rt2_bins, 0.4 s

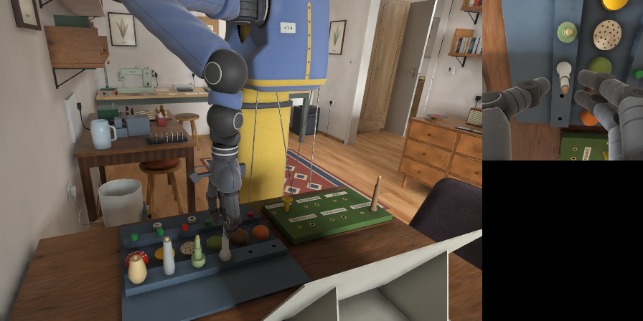R 732 -522 888, 0 1 -100, -100 -1 0, 35, tips 0 -29 177, 15 29 178, -15 27 178. Base. Camera 1310 -721 1293, -86 35 -36, 37 93 3

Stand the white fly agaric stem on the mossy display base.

0 128 128 95 128 128 128 221 128 133 128 128 124 128 128 124 128 128 128 128
